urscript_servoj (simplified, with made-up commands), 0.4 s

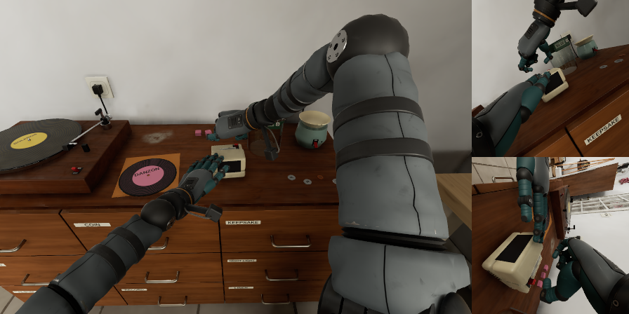R joints -37 140 -22 83 69 31 11, 531 -461 826, 52 -40 -75, 63 77 3, 29, tips 15 16 108, 16 77 109, 6 43 74, -10 40 66, -22 40 59. L joints 72 -20 -95 48 -114 14 -156, 455 -337 742, 7 -51 -86, -51 72 -47, 30, tips 55 -104 74, 26 -143 97, 4 -154 102, -18 -145 97, -40 -123 85. Torso joints 547. Camera 113 -65 1202, 55 -57 -61, -72 -69 0
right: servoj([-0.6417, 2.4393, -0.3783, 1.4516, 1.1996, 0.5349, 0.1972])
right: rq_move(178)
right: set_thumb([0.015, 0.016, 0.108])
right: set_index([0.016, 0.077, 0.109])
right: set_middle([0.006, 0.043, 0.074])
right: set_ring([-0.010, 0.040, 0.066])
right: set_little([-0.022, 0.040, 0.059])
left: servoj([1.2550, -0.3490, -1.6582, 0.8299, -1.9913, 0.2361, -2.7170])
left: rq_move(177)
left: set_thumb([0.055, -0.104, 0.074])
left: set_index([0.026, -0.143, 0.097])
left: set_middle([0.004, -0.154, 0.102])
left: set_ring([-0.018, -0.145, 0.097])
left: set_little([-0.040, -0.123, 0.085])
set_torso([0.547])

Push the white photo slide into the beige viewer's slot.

right: servoj([-0.8039, 2.5198, -0.4261, 1.1821, 0.9546, 0.7993, 0.7206])
right: rq_move(222)
right: set_thumb([0.017, 0.026, 0.107])
right: set_index([0.017, 0.066, 0.107])
right: set_middle([0.006, 0.044, 0.074])
left: servoj([1.2612, -0.3539, -1.6688, 0.8242, -1.9531, 0.2626, -2.7334])
left: rq_move(216)
left: set_thumb([0.056, -0.104, 0.074])
left: set_middle([0.003, -0.140, 0.114])
left: set_ring([-0.017, -0.144, 0.098])
left: set_little([-0.040, -0.124, 0.085])
